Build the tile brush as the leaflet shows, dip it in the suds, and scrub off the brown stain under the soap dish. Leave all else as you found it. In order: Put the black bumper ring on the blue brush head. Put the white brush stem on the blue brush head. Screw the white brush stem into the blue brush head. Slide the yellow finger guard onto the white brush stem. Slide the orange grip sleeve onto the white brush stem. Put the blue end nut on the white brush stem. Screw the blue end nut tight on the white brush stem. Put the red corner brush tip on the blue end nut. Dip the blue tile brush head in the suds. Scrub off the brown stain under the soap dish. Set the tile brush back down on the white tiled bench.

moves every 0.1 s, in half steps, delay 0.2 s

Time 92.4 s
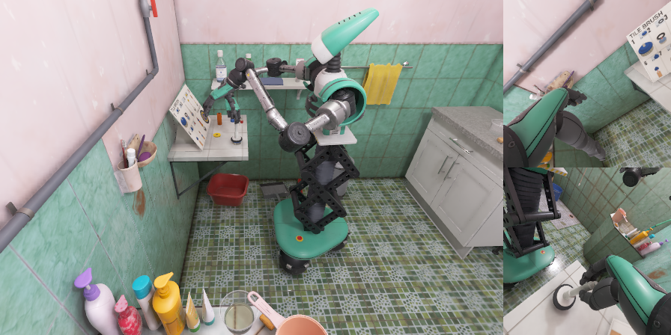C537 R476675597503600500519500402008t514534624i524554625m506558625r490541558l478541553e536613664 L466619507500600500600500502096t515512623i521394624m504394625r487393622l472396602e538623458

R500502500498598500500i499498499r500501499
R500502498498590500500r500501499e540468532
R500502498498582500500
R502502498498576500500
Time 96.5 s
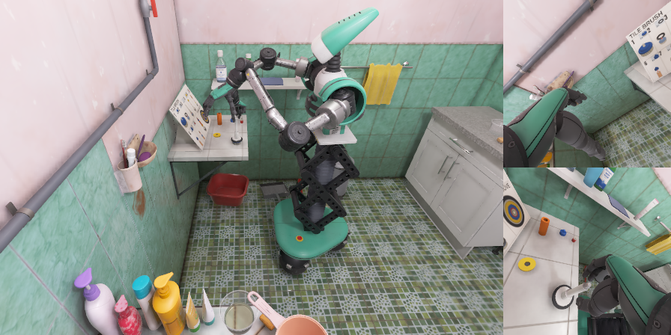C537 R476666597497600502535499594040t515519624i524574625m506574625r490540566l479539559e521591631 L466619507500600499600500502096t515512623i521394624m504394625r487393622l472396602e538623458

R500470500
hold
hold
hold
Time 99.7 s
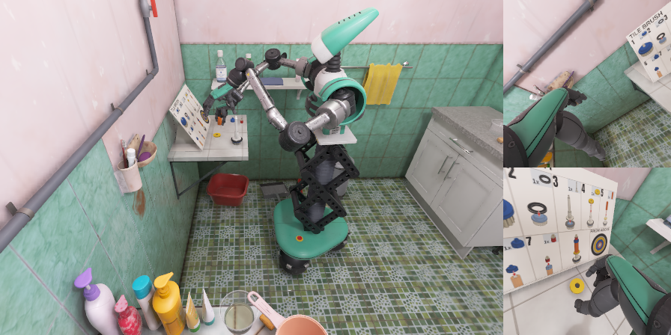C537 R447688615482596480427501569024t516520624i516575625m506544573r490540565l479539559e532604659 L466619507500600499600500502096t515512623i521394624m504394625r487393622l472396602e538622458

R478558519494464508500
R492536508497482505500
hold
hold
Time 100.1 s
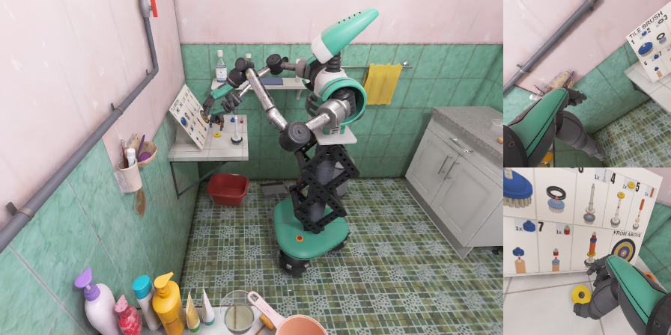C537 R442699619485594470411500546042t515508624i515586625m506544575r490540566l479539560e534611662 L466619507500600499600500502096t515512623i521394624m504394625r487393622l472396602e538622458

hold
hold
hold
R501516504
R504532509
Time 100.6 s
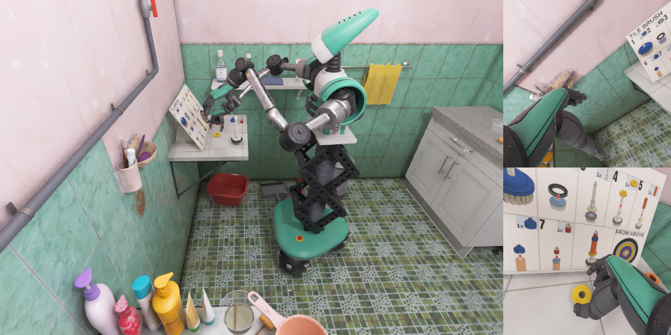C537 R442699619484594470411500546042t515507624i515586625m506544575r490540566l479539560e534611662 L466619507500600499600500502096t515512623i521394624m504394625r487393622l472396602e538622458

R504542509
R501538506
R502532502
R502522502e494508493
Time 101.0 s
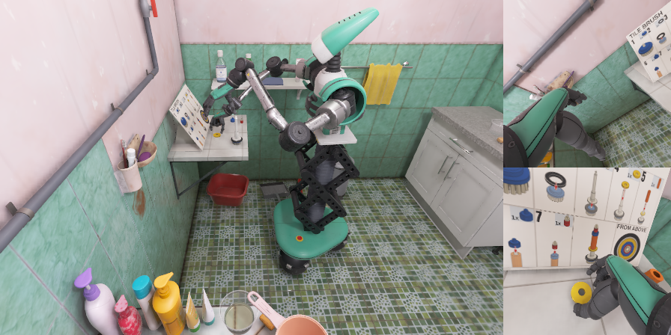C537 R442706621484594470411500546042t515507624i515586625m506544575r490540566l479539560e534616661 L466619507500600499600500502096t515512623i521394624m504394625r487393622l472396602e538622458

R500512500
hold
hold
hold
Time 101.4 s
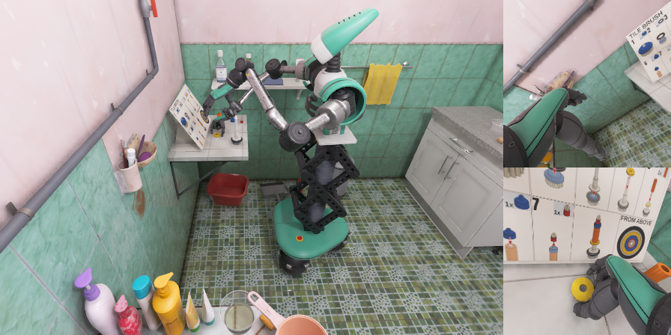C537 R442709621484594470411500546043t515507624i515586625m506544575r490540566l479539560e533617660 L466619507500600499600500502096t515512623i521394624m504394625r487393622l472396602e538622458

hold
Rt500507500i499493500
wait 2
R500500500i500495500
Rt500504500i501495500
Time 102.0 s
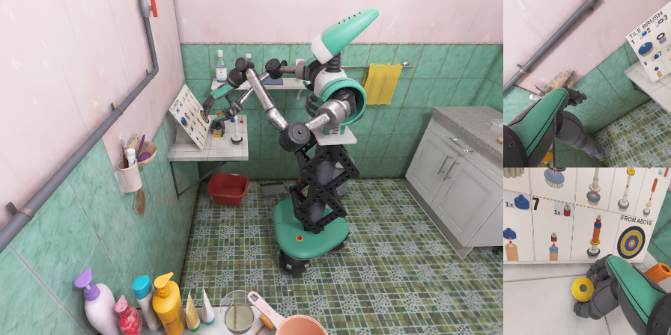C537 R442709621484594470411500546036t515511624i515580625m506544575r490540566l479539560e533617660 L466619507500600499600500502096t515512623i521394624m504394625r487393622l472396602e538622458

hold
Rt500504500i500496500
Rt500505500i500496500
Rt500502500i500499500
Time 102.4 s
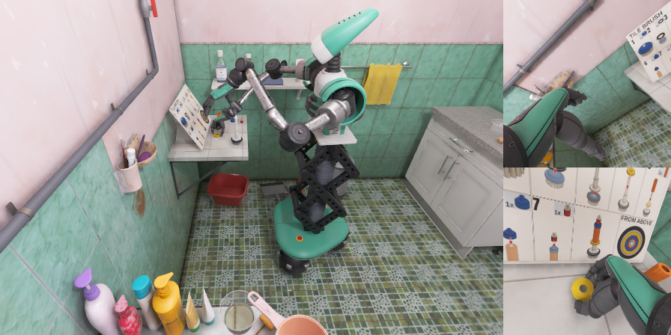C537 R442709621484594470411500546031t516513624i515576625m506544574r490540566l479539560e533617660 L466619507500600499600500502096t515512623i521394624m504394625r487393622l472396602e538622458

Rt499503500i500498500m500500498r500500498l500500498
Rt499504500i500497500m500500497r500500497
Ri500496500l501500497
Rm500500497r500500498l501501498
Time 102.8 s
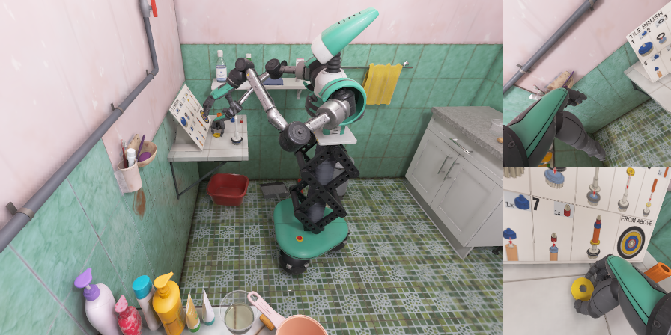C537 R442709621484594470411500546031t516514624i515575625m506544573r490540565l478539558e533617660 L466619507500600499600500502096t515512623i521394624m504394625r487393622l472396602e538622458

Rt499505500r500501498
hold
R500498500l500500499
R500482500
R498460500
R498430500498496500500e518472525
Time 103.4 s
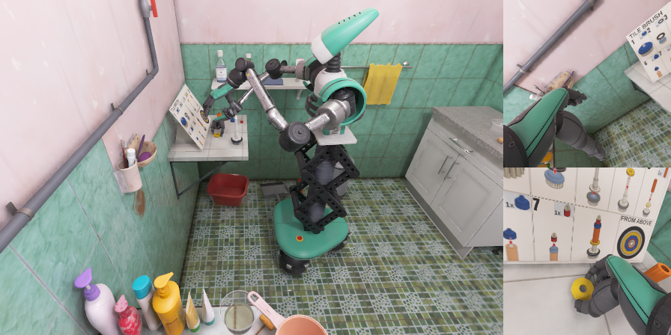C537 R443709621484594470411500546030t515515625i515575626m506544570r490541562l479540556e533616660 L466619507500600499600500502096t515512623i521394624m504394625r487393622l472396602e538622458

R502408500500488500500e525464531
R510400492500468500500e530454534
R519402483500446500500t501504499i500496499m500500499e531440530
R533414474500434498500t501503500i500497500m500500505r500499504l500499504e533446527
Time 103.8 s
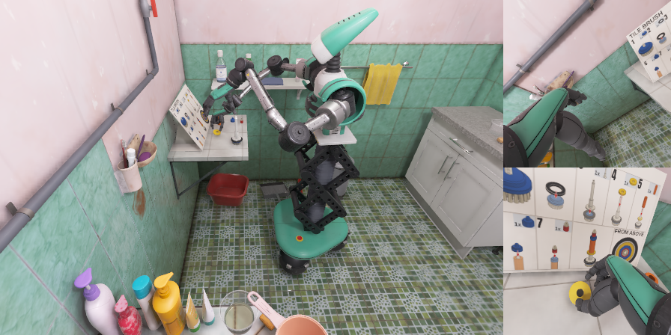C537 R443695620486594469409500541025t515518625i515572625m506544570r490541562l479540556e538609666 L466619507500600499600500502096t515512623i521394624m504394625r487393622l472396602e538622458

R540424468500436500500t500504500i499496500m500500505
R530456477500460500500t500504500
Rt500504500i500496500
Rt500504500i500495500
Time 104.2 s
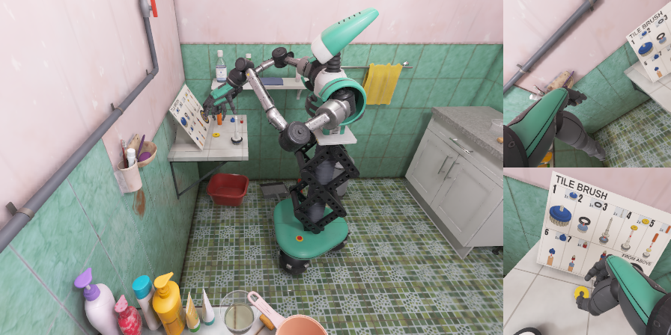C537 R450678616499594466400500501019t515522624i515569625m506543574r490540565l479539559e544601671 L466619507500600499600500502096t515512623i521394624m504394625r487393622l472396602e538622458

Rt500504500
R500498500500500500500t499504500i500495500
Rt500504500i501495500
Rt500504500i501495500
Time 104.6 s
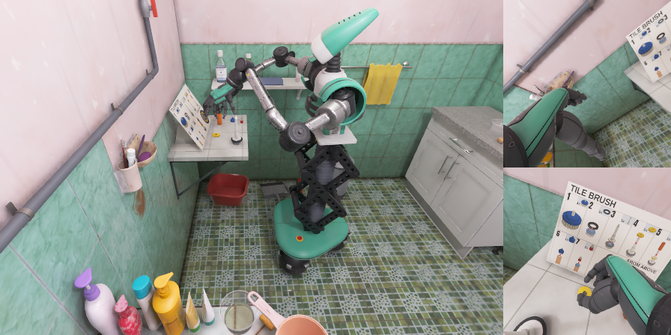C537 R450678615501594466400500498012t515527624i515564625m506544574r490540566l479539559e544601671 L466619507500600499600500502096t515512623i521394624m504394625r487393622l472396602e538622458

Rt500504500i500495500
Rt500504500i500495500
Rt500504500i500495500
Rt500504500i501495500
